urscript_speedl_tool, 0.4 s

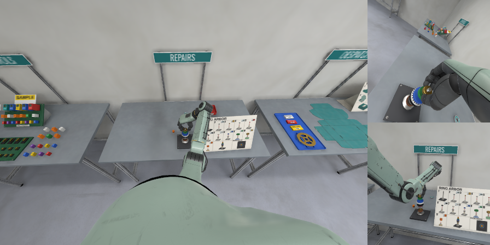R 12 762 553, 0 100 0, -98 0 21, 21, tips 21 35 148, 31 74 150, 8 75 149, -14 52 68. Base. Head -18 51. Camera 954, 0 78 63, 100 0 0

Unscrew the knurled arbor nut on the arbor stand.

speedl(in_tool([0.000, 0.000, 0.000, 0.00, 0.00, -1.15]), a=5)
rq_move(242)
set_thumb([0.003, -0.025, 0.007])
set_index([0.003, 0.015, 0.005])
set_middle([0.000, 0.010, 0.003])
set_ring([0.000, 0.000, 0.000])
set_base([0.000, 0.000, 0.000])
set_head([0.00, 0.00])
